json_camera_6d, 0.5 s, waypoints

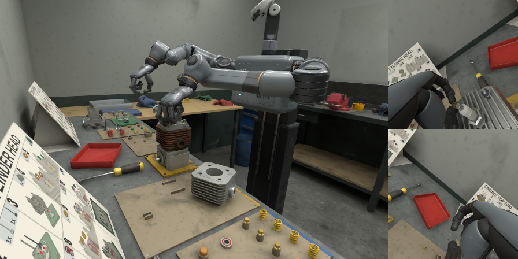R -243 -163 982, -3 95 30, -83 14 -54, 9, tips 17 28 107, 26 64 109, 6 43 74, -13 40 67. L -81 -18 740, -3 96 29, 73 -18 66, 0, tips 16 -39 107, 25 -57 107, 6 -45 63, -13 -42 57. Base. Camera 379, 4 -95 -29
{"right": {"position": [-0.243, -0.163, 0.982], "rotation": [0.561, 0.264, -0.785, -0.827, 0.142, -0.543], "gripper": 0.009, "thumb": [0.017, 0.028, 0.107], "index": [0.026, 0.064, 0.109], "middle": [0.006, 0.043, 0.074], "ring": [-0.013, 0.040, 0.067]}, "left": {"position": [-0.081, -0.018, 0.740], "rotation": [-0.685, -0.228, 0.692, 0.728, -0.178, 0.662], "gripper": 0.000, "thumb": [0.016, -0.039, 0.107], "index": [0.025, -0.057, 0.107], "middle": [0.006, -0.045, 0.063], "ring": [-0.013, -0.042, 0.057]}, "base": [0.000, 0.000, 0.000]}

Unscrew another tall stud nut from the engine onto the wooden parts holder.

{"right": {"position": [-0.243, -0.162, 0.982], "rotation": [0.561, 0.264, -0.785, -0.827, 0.142, -0.543], "gripper": 0.009, "thumb": [0.018, 0.027, 0.107], "index": [0.026, 0.064, 0.109], "middle": [0.006, 0.043, 0.074], "ring": [-0.013, 0.040, 0.066]}, "left": {"position": [-0.085, -0.018, 0.739], "rotation": [0.076, -0.288, 0.955, 0.996, 0.055, -0.063], "gripper": 0.003, "thumb": [0.017, -0.034, 0.107], "index": [0.025, -0.063, 0.107], "middle": [0.006, -0.044, 0.064], "ring": [-0.014, -0.042, 0.057]}, "base": [0.000, 0.000, -0.001]}
